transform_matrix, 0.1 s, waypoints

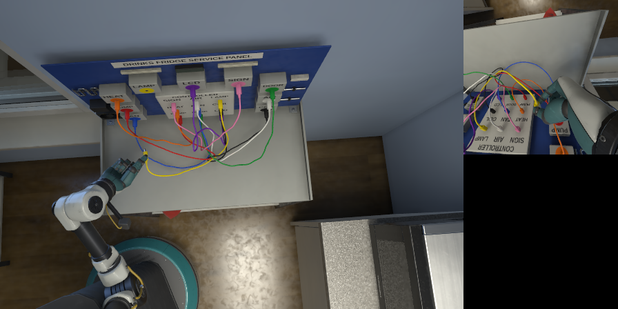R 409 -397 204, 46 -87 -17, 8 23 -97, 0, tips 17 38 124, 15 60 126, 7 45 63, -10 43 56, -22 42 50. Base. Camera 142 -557 1270, 16 -7 -98, -41 -91 0
matrix: -0.887 0.082 0.455 0.409 -0.427 0.233 -0.874 -0.397 -0.178 -0.969 -0.172 0.204; gripper: 0.000; thumb: 0.017 0.038 0.124; index: 0.015 0.060 0.126; middle: 0.007 0.045 0.063; ring: -0.010 0.043 0.056; little: -0.022 0.042 0.050
base: 0.000 0.000 0.000

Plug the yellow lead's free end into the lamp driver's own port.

matrix: -0.894 0.093 0.439 0.444 -0.414 0.204 -0.887 -0.432 -0.172 -0.975 -0.144 0.278; thumb: 0.016 0.048 0.121; index: 0.018 0.047 0.122; ring: -0.010 0.043 0.055; little: -0.021 0.041 0.051
base: 0.000 0.000 0.001
